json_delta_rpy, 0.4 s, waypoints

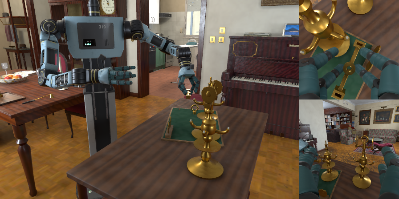R 529 116 379, 32 95 6, 95 -32 0, 112, tips 19 -66 131, 19 66 131, -19 66 131, -19 -66 131. L 397 455 241, 50 -1 -86, -2 -100 0, 37, tips 19 26 131, 19 -26 131, -19 -16 132, -19 17 132. Base. Camera 1403 -46 570, -91 25 -32, 27 96 0

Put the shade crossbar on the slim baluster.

{"right": {"position": {"x": 0.3, "y": -0.1, "z": -0.1}, "rotation": {"roll": -0.1, "pitch": 0.0, "yaw": 0.0}, "thumb": {"thumb_x": 0.0, "thumb_y": 0.1, "thumb_z": 0.1}, "index": {"index_x": 0.0, "index_y": -0.1, "index_z": 0.0}, "middle": {"middle_x": 0.0, "middle_y": -0.1, "middle_z": 0.0}, "ring": {"ring_x": 0.0, "ring_y": 0.2, "ring_z": 0.1}}, "left": {"position": {"x": 60.6, "y": 42.8, "z": 117.3}, "rotation": {"roll": 0.0, "pitch": 0.1, "yaw": 1.5}, "thumb": {"thumb_x": 0.0, "thumb_y": -0.1, "thumb_z": 0.0}, "index": {"index_x": 0.0, "index_y": 0.2, "index_z": 0.0}, "middle": {"middle_x": 0.0, "middle_y": 10.5, "middle_z": -3.4}, "ring": {"ring_x": 0.0, "ring_y": -10.6, "ring_z": -3.3}}}
